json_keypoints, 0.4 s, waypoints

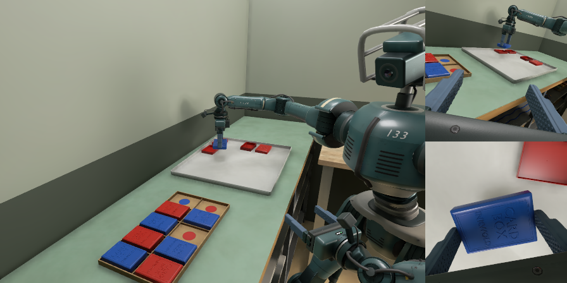R 306 -652 99, 0 -1 -100, -46 -89 1, 98. L 381 44 141, 0 -100 1, -100 0 1, 85. Base. Camera 817 484 549, -36 -87 -34, -92 38 0
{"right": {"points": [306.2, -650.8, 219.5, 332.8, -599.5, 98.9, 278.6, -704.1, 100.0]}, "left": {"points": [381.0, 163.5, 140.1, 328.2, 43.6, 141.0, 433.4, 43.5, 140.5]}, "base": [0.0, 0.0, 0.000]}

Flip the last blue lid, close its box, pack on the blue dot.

{"right": {"points": [401.4, -546.4, 227.2, 402.7, -493.8, 106.9, 398.7, -600.5, 107.6]}, "left": {"points": [380.9, 163.5, 140.0, 328.2, 43.6, 140.9, 433.4, 43.5, 140.3]}, "base": [0.1, 0.1, 0.000]}
